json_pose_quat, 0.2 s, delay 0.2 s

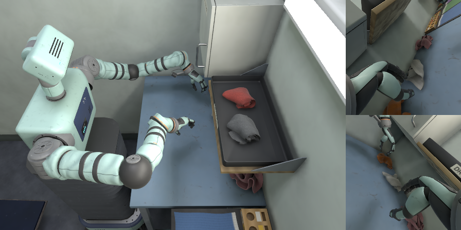R 494 35 205, 18 12 -98, 81 55 21, 53, tips 13 7 105, 18 72 105, 4 72 105. L 584 329 170, 19 -11 -98, -82 53 -22, 29, tips 13 -18 104, 18 -60 106, 3 -61 105. Base. Camera 464 -589 1072, -2 63 -77, 100 0 -2
{"right": {"position": [0.494, 0.035, 0.205], "rotation": [0.051, 0.466, 0.878, 0.094], "gripper": 0.053, "thumb": [0.013, 0.007, 0.105], "index": [0.018, 0.072, 0.105], "middle": [0.004, 0.072, 0.105]}, "left": {"position": [0.584, 0.329, 0.170], "rotation": [0.055, -0.474, 0.874, -0.094], "gripper": 0.029, "thumb": [0.013, -0.018, 0.104], "index": [0.018, -0.060, 0.106], "middle": [0.003, -0.061, 0.105]}, "base": [0.000, 0.000, 0.000]}

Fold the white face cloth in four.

{"right": {"position": [0.500, 0.035, 0.202], "rotation": [0.048, 0.467, 0.878, 0.093], "middle": [0.004, 0.073, 0.105]}, "left": {"position": [0.589, 0.328, 0.166], "rotation": [0.052, -0.474, 0.874, -0.093]}}
